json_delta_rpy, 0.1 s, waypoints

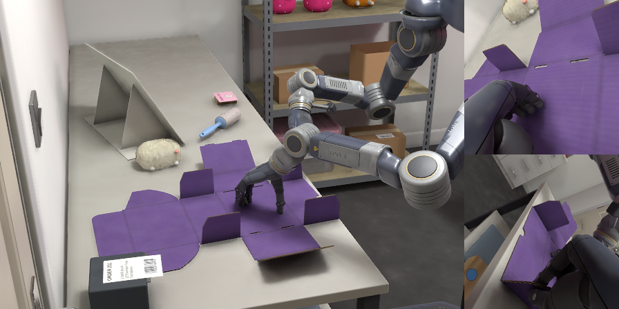R 446 -146 55, 41 21 -89, -11 98 18, 0, tips 15 37 125, 18 50 125, 6 44 63, -10 42 57, -22 41 52. L 569 -2 17, 1 -1 -100, -70 71 -1, 80, tips 15 0 125, 21 -94 125, 4 -95 125, -12 -95 121, -28 -95 107. Base. Camera 873 1368 792, -15 -90 -41, -98 18 -3

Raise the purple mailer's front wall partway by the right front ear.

{"right": {"position": {"x": 10.5, "y": 3.3, "z": 12.2}, "rotation": {"roll": -0.6, "pitch": 3.5, "yaw": 0.7}, "thumb": {"thumb_x": 1.9, "thumb_y": 13.0, "thumb_z": -5.0}, "index": {"index_x": 1.0, "index_y": -8.0, "index_z": -3.0}, "middle": {"middle_x": 0.0, "middle_y": 0.0, "middle_z": -0.1}, "ring": {"ring_x": 0.7, "ring_y": -0.5, "ring_z": 0.2}, "little": {"little_x": 0.2, "little_y": 0.4, "little_z": -0.5}}, "left": {"position": {"x": -1.0, "y": 1.3, "z": -7.7}, "rotation": {"roll": 0.4, "pitch": 0.5, "yaw": -0.1}, "grip": 0.86, "thumb": {"thumb_x": -0.5, "thumb_y": 0.5, "thumb_z": -0.2}, "index": {"index_x": 0.0, "index_y": -0.2, "index_z": 0.0}, "middle": {"middle_x": -0.5, "middle_y": -5.3, "middle_z": -0.1}, "ring": {"ring_x": 0.0, "ring_y": 0.2, "ring_z": 0.0}, "little": {"little_x": 0.0, "little_y": 0.0, "little_z": 0.1}}, "base": {"forward": -0.2, "left": 0.3, "turn_left": 0.0}}
